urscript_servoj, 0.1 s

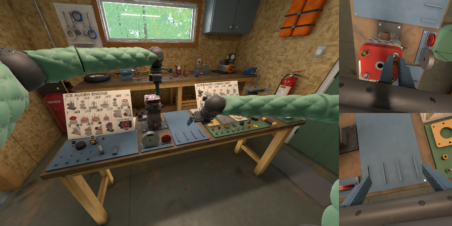R joints 114 73 -114 136 -119 70 -111, 647 -337 126, 57 -1 -82, -1 -100 0, 106. L joints 110 11 -97 78 -71 91 150, 826 -132 268, 0 0 -100, -100 9 0, 12. Torso joints 524. Base. Camera 149 -28 517, 83 -22 -50, -26 -97 0
servoj([1.9952, 1.2787, -1.9915, 2.3792, -2.0772, 1.2170, -1.9311]) # right
rq_move(10) # right
servoj([1.9180, 0.1972, -1.6954, 1.3615, -1.2332, 1.5856, 2.6236]) # left
rq_move(227) # left
set_torso([0.524])
set_base([0.000, 0.000, 0.0000])

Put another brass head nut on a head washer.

servoj([1.9161, 0.1981, -1.6966, 1.3635, -1.2348, 1.5834, 2.6243]) # left
rq_move(240) # left
set_base([0.000, 0.000, 0.0005])
